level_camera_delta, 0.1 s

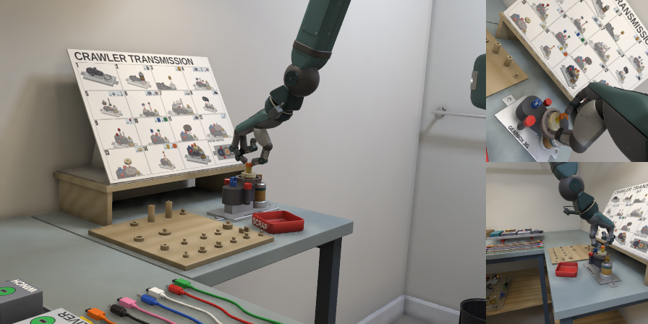R 26 226 1291, 2 100 9, -82 -4 57, 6, tips 18 32 107, 18 59 109, 7 46 63. Base. Camera 336, 1 17 99, 100 -5 0

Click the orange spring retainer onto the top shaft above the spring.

R500501500500500500503t500496501i500503500m500500500 B500500500
